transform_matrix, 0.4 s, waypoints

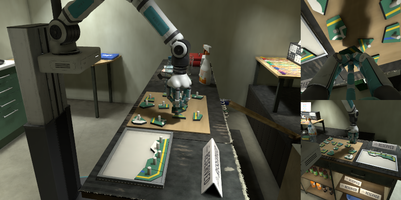R 630 -145 99, 0 0 -100, 98 19 0, 7, tips 0 -11 147, 11 -3 147, 7 10 147, -7 10 147, -11 -4 146. Base. Camera 614 -1094 505, -11 92 -38, 99 12 0
matrix: -0.188 0.982 0.003 0.630 0.982 0.188 0.001 -0.145 0.001 0.003 -1.000 0.099; gripper: 0.007; thumb: 0.000 -0.011 0.147; index: 0.011 -0.003 0.147; middle: 0.007 0.010 0.147; ring: -0.007 0.010 0.147; little: -0.011 -0.004 0.146
base: 0.000 0.000 0.000

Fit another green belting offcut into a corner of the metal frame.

matrix: 0.216 0.976 -0.001 0.586 0.976 -0.216 0.001 -0.241 0.000 -0.001 -1.000 0.096; gripper: 0.000; thumb: 0.000 0.000 0.141; index: 0.000 0.000 0.140; middle: -0.002 -0.003 0.138; ring: 0.001 -0.002 0.139; little: 0.000 -0.001 0.140
